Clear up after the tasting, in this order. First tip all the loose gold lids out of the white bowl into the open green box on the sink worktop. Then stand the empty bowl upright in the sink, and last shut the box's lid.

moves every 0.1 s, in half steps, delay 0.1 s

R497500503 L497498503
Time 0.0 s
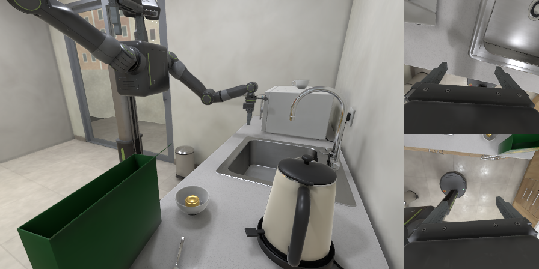C519 R439475432499600500471500404110e375448410 L575584551500600500471500404110e510546579

hold
R500502506501500499500
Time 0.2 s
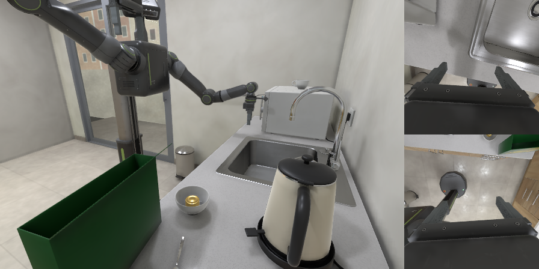C519 R439476432499600500471500404110e375448410 L575584551500600500471500404110e510546579

R506506509506502497500
R514510512510504496500
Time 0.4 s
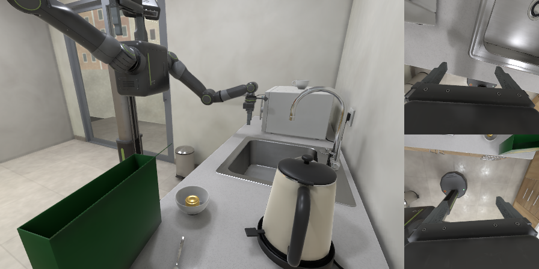C519 R440476432500600501471501404110e375448410 L575584551500600500471500404110e510546579

R524512516514506495500
R529516522518506493500
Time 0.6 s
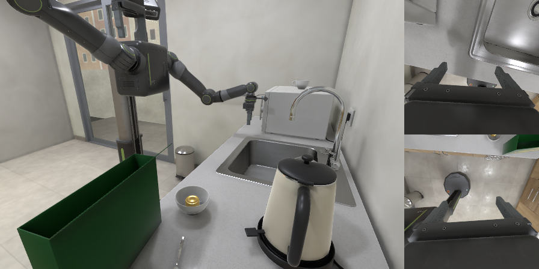C519 R442477434502600506469506405110e377449409 L575584551500600500471500404110e510546579

R535520527523508492500
R541522530528512492500
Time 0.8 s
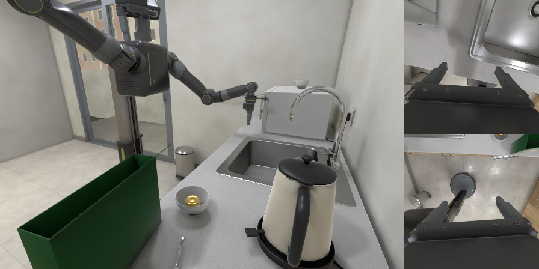C519 R447480437505599516466517408110e379451407 L575584551500600500471500404110e510546579

R546520533534514492500
R550520537538518491500
